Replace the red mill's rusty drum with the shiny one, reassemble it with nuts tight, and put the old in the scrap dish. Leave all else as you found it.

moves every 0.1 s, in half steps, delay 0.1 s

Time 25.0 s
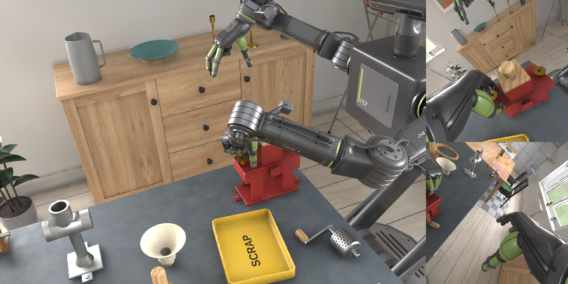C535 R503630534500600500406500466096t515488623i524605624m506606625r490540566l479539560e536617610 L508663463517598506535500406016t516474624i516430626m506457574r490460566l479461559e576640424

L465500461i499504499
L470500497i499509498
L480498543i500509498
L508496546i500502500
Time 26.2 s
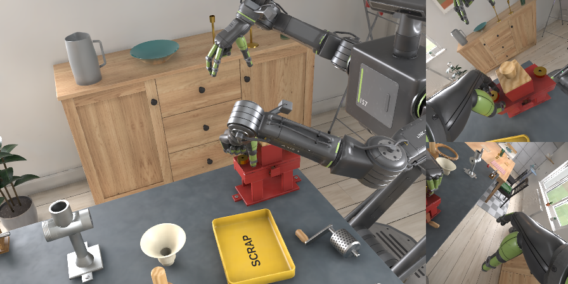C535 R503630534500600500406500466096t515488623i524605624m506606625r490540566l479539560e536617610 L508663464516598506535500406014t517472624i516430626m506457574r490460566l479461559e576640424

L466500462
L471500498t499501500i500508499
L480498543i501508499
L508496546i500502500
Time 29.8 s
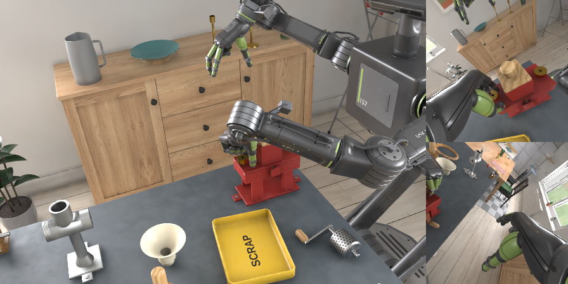C535 R503631534500600500406500466096t515488623i524605624m506606625r490540566l479539560e536617610 L508663463516598506535500406015t516473624i515429626m506457574r490460566l479461559e576640424

L468500463i500505499
L473500499i500509499
L481498545i500507499
L506496545i500502500
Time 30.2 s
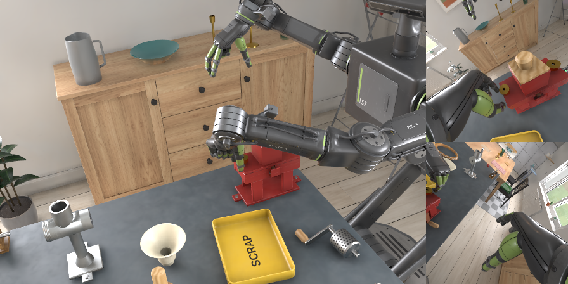C535 R503631534500600501406501466096t515488623i524605624m506606625r490540566l479539560e536617610 L500663462517598506535500407015t515474625i515432626m506457574r490460566l479461559e570636433

L531496519i500499500e521510463
L534498495
L521498489
Lt502496499
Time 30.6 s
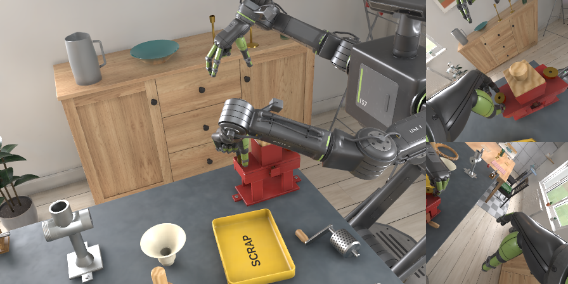C535 R503631534500600500406500466096t515488623i524605624m506606625r490540566l479539560e536617610 L505663465516599506535500406016t514476625i515432626m506457574r490460566l479461559e572638429

L502498497t501499500
hold
L503498500t500501500
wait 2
Lt499495500i500506500
hold
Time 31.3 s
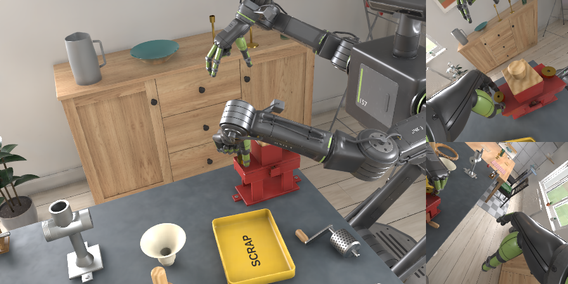C535 R503631534500600500406500466096t515488623i524605624m506606625r490540566l479539560e536617610 L505663465516598506535500407015t515475624i515432626m506457574r490460566l479461559e573638428

Lt500495500i500503500
Lt501495498i501506498
L503498500t501486496i502514495m500500497r500500498l500500498
Lt503478493i504522492r500500497
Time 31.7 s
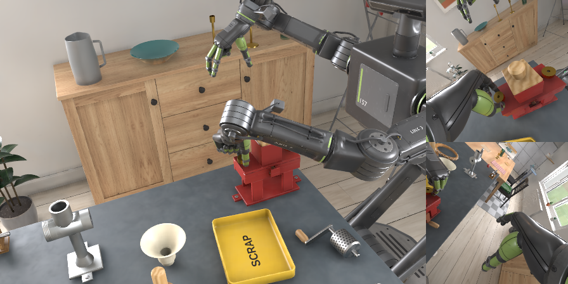C535 R503631534500600500406500466096t515488623i524605624m506606625r490540566l479539560e536617610 L505663465516598506535500407012t515472625i515434626m506457574r490460566l479461559e573638428

L503496500t503477493i504523492m500500497l501500497
L503494500t503477492m500500497r500500497
L503490500m500500497r500500497l501499498
L503490500m500500497l501499498
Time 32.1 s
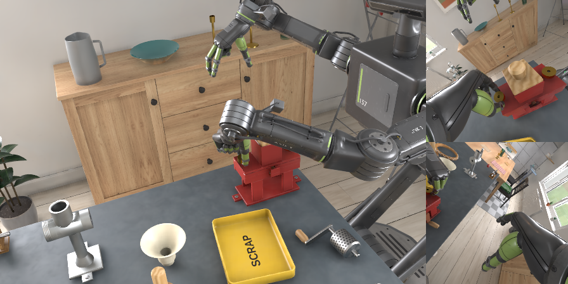C535 R503631534500600500406501466096t515488623i524605624m506606625r490540566l479539560e536617610 L505663465516598506536500407010t515471624i517436625m506456570r490460563l479461556e573638428

L503490500m500500497r500500497l500500498
L503490500m500500497l500500498
L503488500
Lm500500497r500499498l500499498
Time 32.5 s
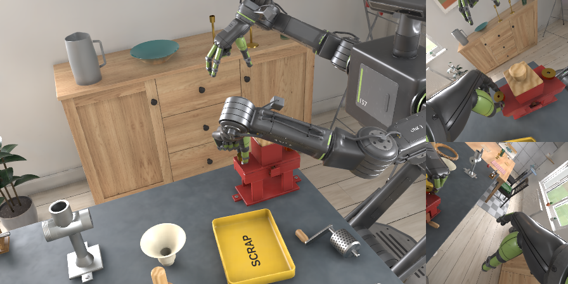C535 R503631534500600500406500466096t515488623i524605624m506606625r490540566l479539560e536617610 L505661465516598506535500406010t515470624i517436626m506456566r490460559l479460554e572637429

hold
hold
L508480476t503481494i502520493m500499499r500499498l500499499
L513466452t503483495i501518494
